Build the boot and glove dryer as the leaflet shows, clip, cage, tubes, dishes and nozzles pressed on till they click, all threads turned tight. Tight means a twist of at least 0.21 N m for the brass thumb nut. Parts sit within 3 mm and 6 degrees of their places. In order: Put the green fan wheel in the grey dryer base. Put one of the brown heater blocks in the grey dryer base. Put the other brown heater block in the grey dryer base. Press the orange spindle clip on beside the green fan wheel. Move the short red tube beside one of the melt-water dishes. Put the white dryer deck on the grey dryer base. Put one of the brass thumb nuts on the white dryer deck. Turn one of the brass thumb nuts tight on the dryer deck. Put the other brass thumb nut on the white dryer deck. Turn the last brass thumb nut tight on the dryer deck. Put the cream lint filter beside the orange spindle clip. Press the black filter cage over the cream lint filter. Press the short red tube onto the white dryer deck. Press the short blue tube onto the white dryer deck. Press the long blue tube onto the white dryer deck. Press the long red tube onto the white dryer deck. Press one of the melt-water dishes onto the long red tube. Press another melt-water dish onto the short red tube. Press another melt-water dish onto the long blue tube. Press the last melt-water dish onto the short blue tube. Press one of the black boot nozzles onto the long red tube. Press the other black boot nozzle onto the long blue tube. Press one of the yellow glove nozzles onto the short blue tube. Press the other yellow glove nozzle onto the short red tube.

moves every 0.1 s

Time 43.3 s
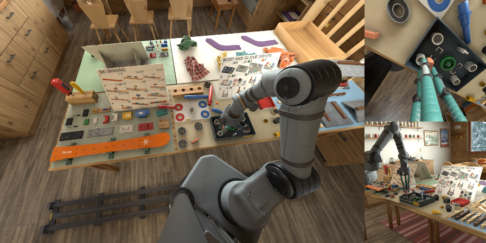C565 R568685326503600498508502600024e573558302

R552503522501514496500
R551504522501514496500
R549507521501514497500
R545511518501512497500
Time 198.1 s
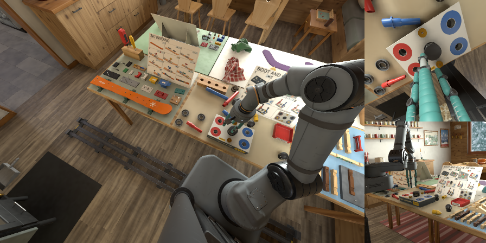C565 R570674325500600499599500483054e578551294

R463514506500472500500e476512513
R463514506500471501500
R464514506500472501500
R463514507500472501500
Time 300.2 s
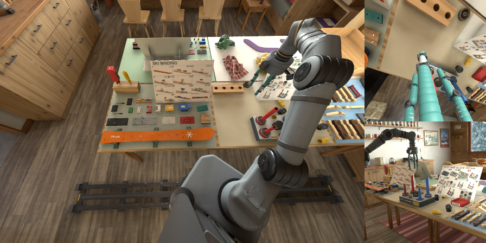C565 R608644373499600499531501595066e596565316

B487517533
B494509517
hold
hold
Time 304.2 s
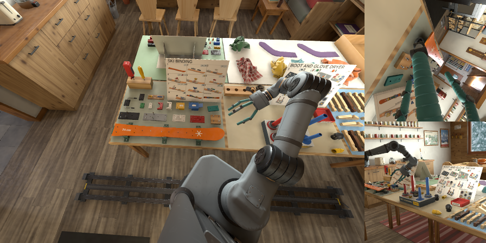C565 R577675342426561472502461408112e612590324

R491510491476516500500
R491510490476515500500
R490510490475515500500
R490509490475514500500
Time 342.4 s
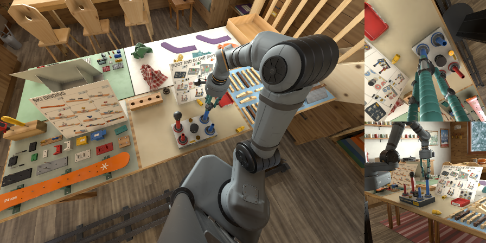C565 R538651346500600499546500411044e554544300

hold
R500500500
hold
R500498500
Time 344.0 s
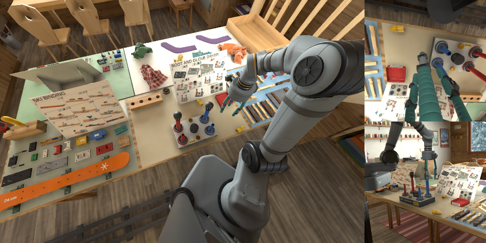C565 R566654340500600498463498407062e568542295

R533534492501529500500
R533534492501529499500
R534533492500529499500
R533533492500529499500
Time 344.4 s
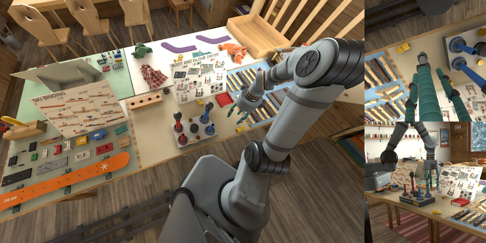C565 R581669336499600498426498433062e576546303

R534534492501529499500
R534534492501529499500
R533532492501528500500
R531530493501526500500
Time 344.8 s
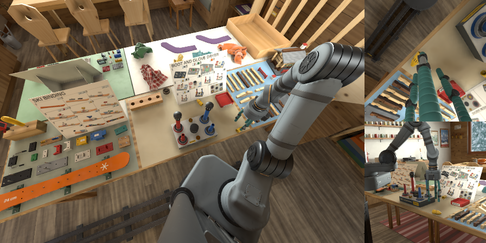C565 R596684333499600499404498472062e588554311

R525524495500521499500
R517517496500515499500
R508508499501507499500
R502502500
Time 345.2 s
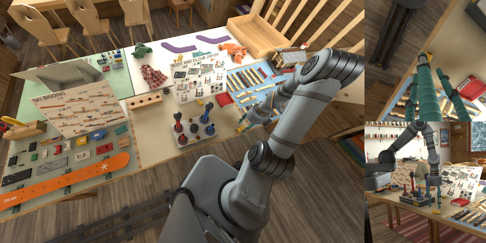C565 R602691332499600499400499490062e596560315

R500500500500500499500
hold
hold
R499498499503500503500
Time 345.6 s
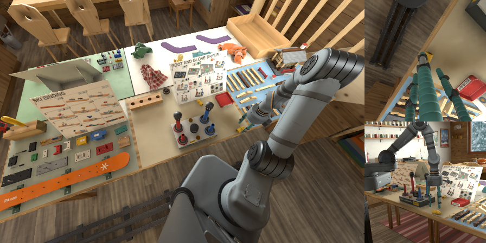C565 R602691332499600500400499490062e595560315

R501497497507500504500
R505496495508499504500
R505497495508499505500
R503503498508500505500
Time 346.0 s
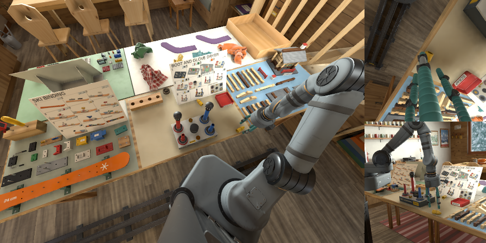C565 R603690330493599511401495490062e602560306

R500510499508500505500
R497519501
R496525504
R497525506
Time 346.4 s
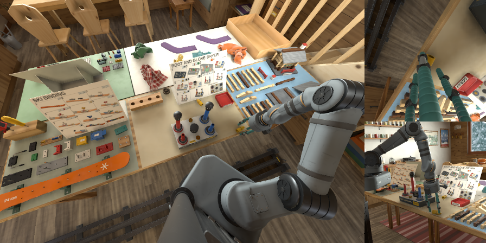C565 R603700331490598516401492489062e606569300

R498520504501500501460
R500510501501500501460
R500502500501500500460
R500499501501500500464
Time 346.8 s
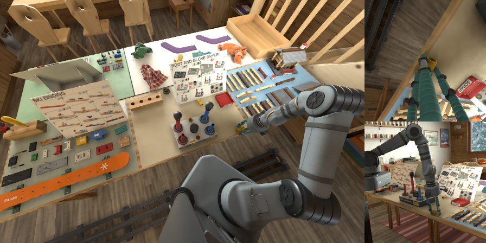C565 R602703331490598517401491489044e606575300

R500500501500500500500
hold
hold
hold
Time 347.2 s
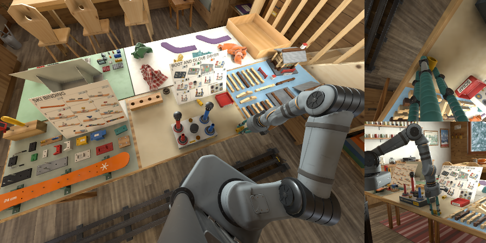C565 R602703331489598516401491489038e606575300

hold
hold
R498497500501498501500
R493488500503492503500e503493493
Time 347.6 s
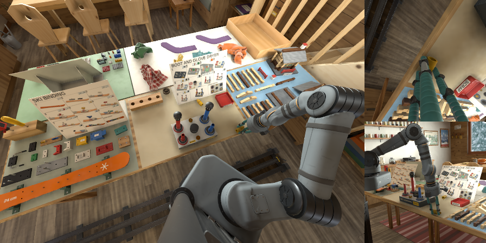C565 R602703331488598517401490486038e606575299

R487480499506486506500e505488483
R481478498509480508500e506492473
R477479497512476509500e507497470
R477479498514476509500
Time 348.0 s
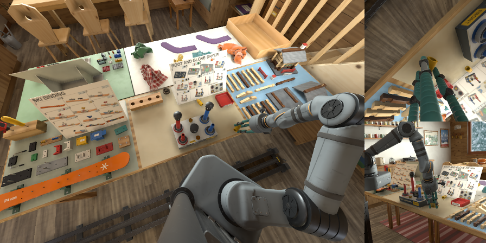C565 R593693331471592525412485455038e608571290

R477480499515477509500
R476481499517477509500
R476481498518477508500
R477481498519478508500
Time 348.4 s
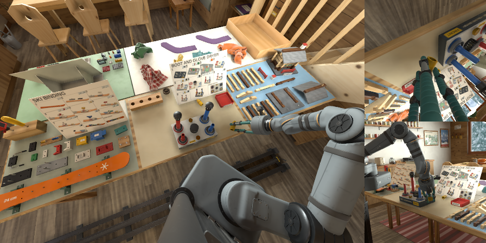C565 R583684330450580534435492424038e610572279

R477481498520479507500
R477481498522481507500
R476481498523482506500
R477481498523483506500
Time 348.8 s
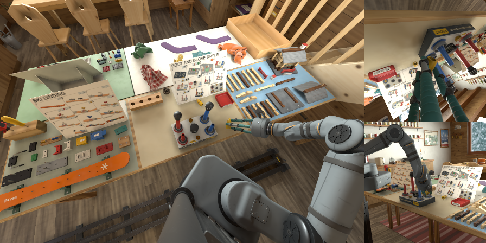C565 R572676329433562541459515410038e611577273

R477481498524484505500
R477481498525485505500
R477481498526487505500
R477481497527488504500
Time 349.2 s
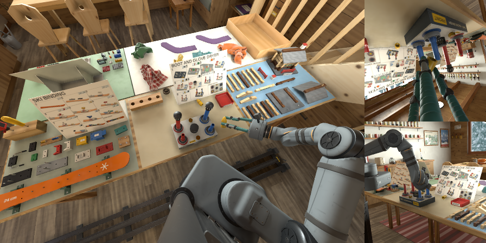C565 R562667328421541545476548415038e611583271

R478482497528490504500e499519502
R478483497528491504500e500518508
R478484498528493504500e498520510
R478487498528494503500
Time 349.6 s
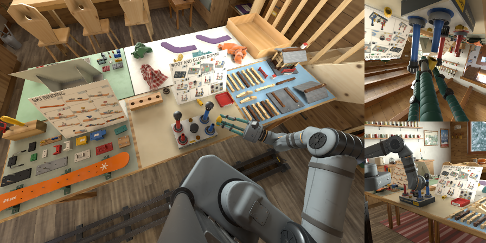C565 R553659327414516548482578441038e610589273

R479491498527495503500e493528510
R484500498521497503500e495528511
R491509499513499502500e498526511
R496508499506500501500
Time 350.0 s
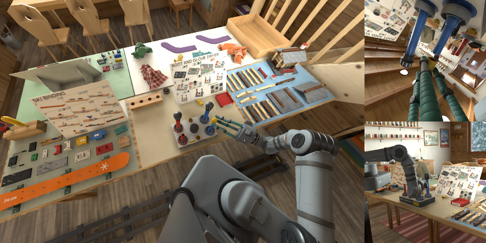C565 R547661327412500547481591463038e608602277

hold
hold
R500500500
R501501501
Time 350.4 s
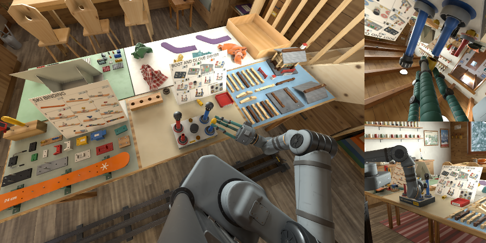C565 R547661327412500547481591464038e608603277

R503505500
R504508499499500500500
R503506499
R501504500
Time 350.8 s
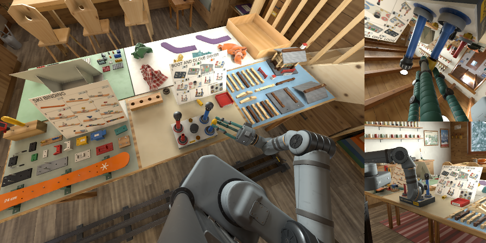C565 R548663326412500547481591463038e609605277

R500505500
R500505500
R500503500
hold
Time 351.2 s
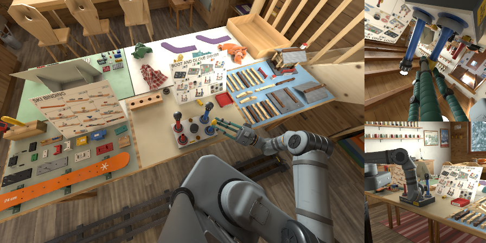C565 R548665326412501547481591463038e609607278

hold
R500505500
R500510500
R500512500
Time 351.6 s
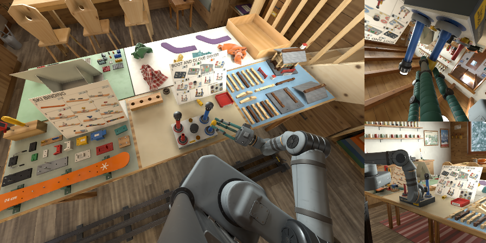C565 R548667327412500547480591463038e609609279

R500512500
R500510500
hold
hold
R499502500
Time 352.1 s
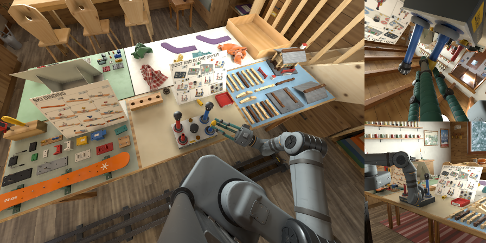C565 R548669327412499547479591463038e609612279

R499499500
hold
R500499500
hold
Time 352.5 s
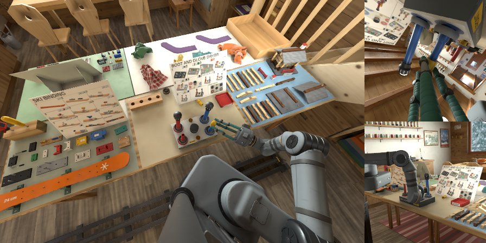C565 R548668326412501547481591463038e609610278

hold
R500501500
R500503500
R500502500
R500501500500500500516
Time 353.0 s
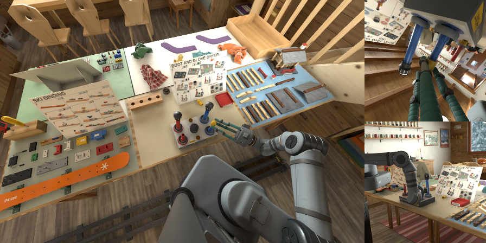C565 R548668326412500547480591463038e609611279

hold
hold
R500500500
hold
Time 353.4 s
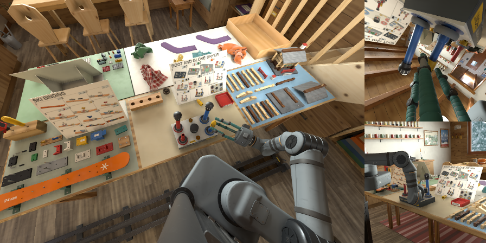C565 R548669326412500547480591463054e609611279

hold
R501500499
R510500494
R520499489
R525493487
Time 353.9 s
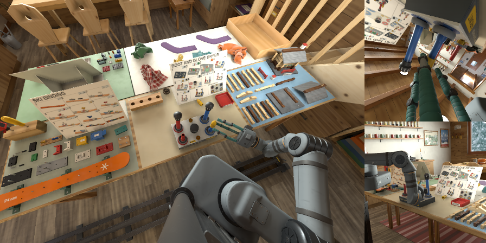C565 R553668324412500547480591463054e613610276

R524484487
R515469491
R505456499500499499500
R496454510498498494500e492443497
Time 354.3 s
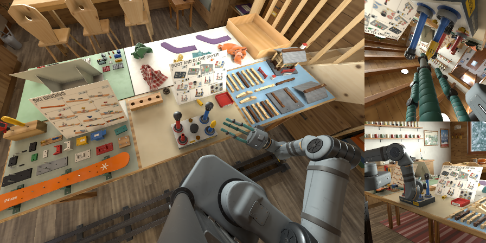C565 R560656321412501548481591463054e617598270

R490459521495498488500
R487470533493497482500
R485481541492496477500
R484489546491496474500
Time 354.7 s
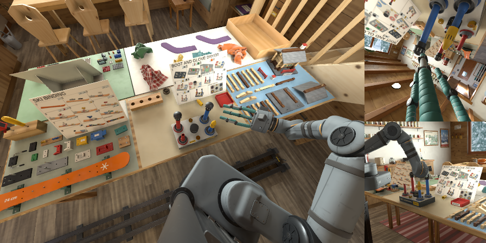C565 R554642334414529542507588454054e607571272

R484493548491496474500
R484494548490495474500
R484494548490494474500
R484494549490494474500
